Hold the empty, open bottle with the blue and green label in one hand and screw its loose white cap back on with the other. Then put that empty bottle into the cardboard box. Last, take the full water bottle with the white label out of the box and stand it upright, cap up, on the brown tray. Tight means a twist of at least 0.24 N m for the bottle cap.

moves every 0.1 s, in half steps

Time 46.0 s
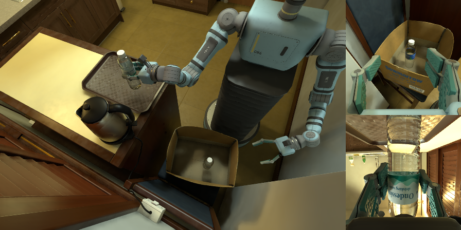C564 R440647377414531541456497410054e507675388 L592729300411541482480500598083e672703364

hold
R502496501
hold
hold
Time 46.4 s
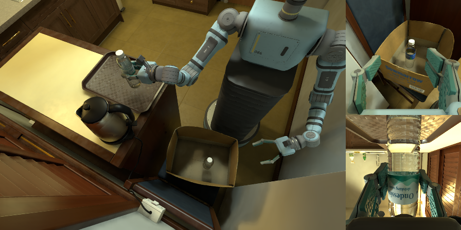C564 R440647378415531542455500411054e506675388 L593730300411541482480500598083e672704364

hold
R502496501
R504494501
hold
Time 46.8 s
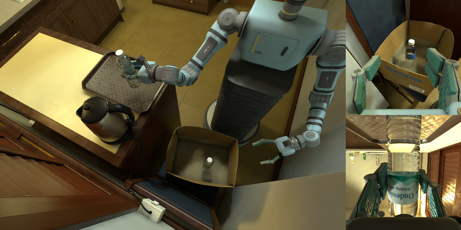C564 R440647378415531542455500411054e506675388 L592730300411541482480500598083e672704364

hold
hold
R501502502
R502508501
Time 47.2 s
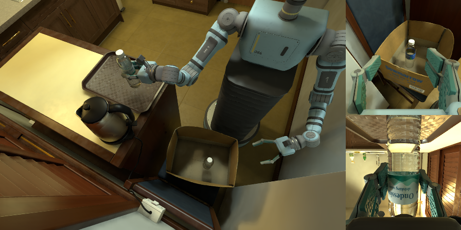C564 R440647378415531542455500411054e506675388 L592730300411541482480500598083e672704364

R502516499
R502524499
R502524499
R502520501
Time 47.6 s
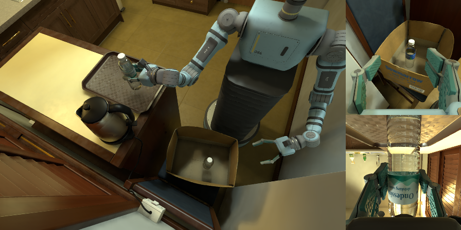C564 R439652378415531543455500411054e507678390 L592730300411541482480500598083e672704364

R502512501
R502508501500500500536
hold
hold
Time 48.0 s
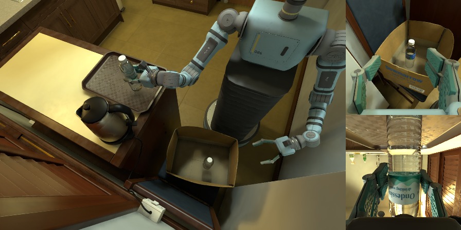C564 R440654378415531542455500411063e507680391 L593730300411541482480500598083e672704364

hold
hold
hold
R501500498
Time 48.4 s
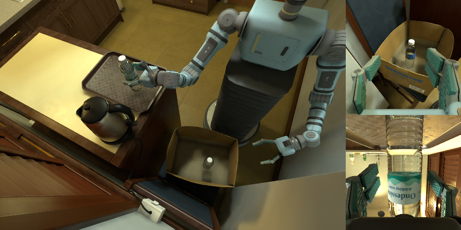C564 R440654378415531542455500411090e507680391 L593730300411541482480500598083e672704364

R511496495
R522492490
R539488482
R553486474
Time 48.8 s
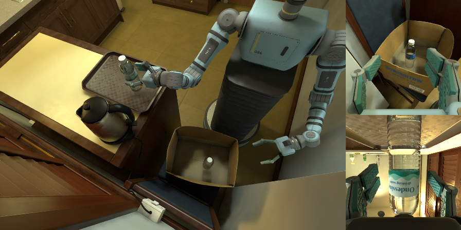C564 R444653376415531542456500410090e511680388 L593729300411541482480500598083e672704364

R558484470
R558484470
R546486478
R530490488
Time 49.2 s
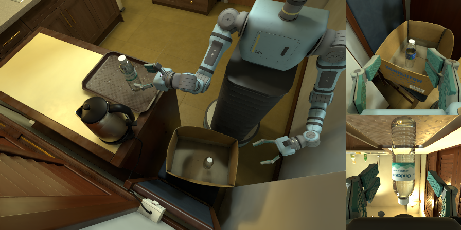C564 R455650370415531542456500410090e521680379 L593730300411541482480500598083e672704364

R514496496
R502500499
hold
hold
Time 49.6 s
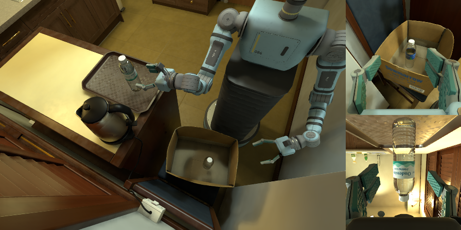C564 R458649369415531542455500411090e523679378 L593729300411541482480500598083e672704364

hold
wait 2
R499500498
hold
hold
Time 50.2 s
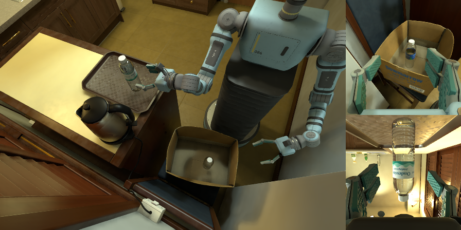C564 R458649369415531543455500411090e523679377 L593730300411541482480500598083e672704364

hold
hold
hold
hold
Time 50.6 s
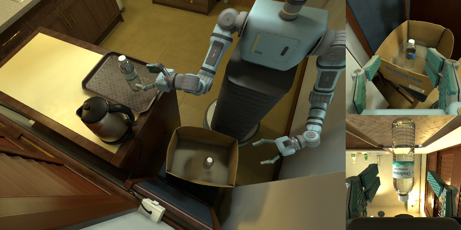C564 R458649369415531542455500411090e523679377 L593730300411541482480500598083e672704364

hold
hold
hold
hold
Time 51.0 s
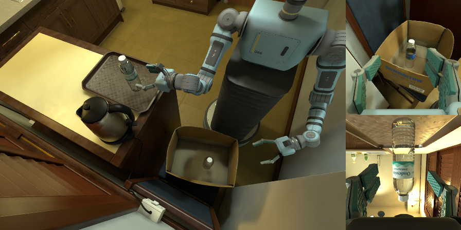C564 R458649369415531542455500411090e523679377 L593730300411541482480500598083e672704364

done
